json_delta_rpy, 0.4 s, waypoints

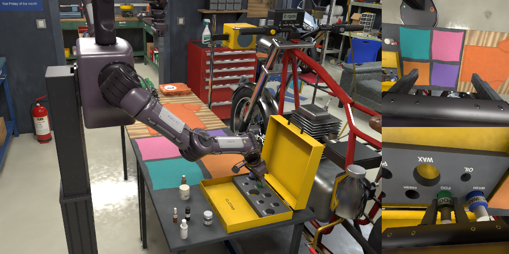R 666 -108 56, 41 7 -91, -18 98 0, 30. L 328 408 555, 0 0 -100, 0 100 0, 110. Base. Camera -23 -1205 897, 28 86 -42, 95 -30 2

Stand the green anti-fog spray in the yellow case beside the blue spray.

{"right": {"position": {"x": 0.1, "y": -1.1, "z": -7.4}, "grip": 0.20}, "left": {"position": {"x": -0.2, "y": 0.0, "z": 0.1}, "rotation": {"roll": -0.1, "pitch": 0.0, "yaw": 0.0}}, "base": {"forward": 0.0, "left": -0.1, "turn_left": 0.0}}
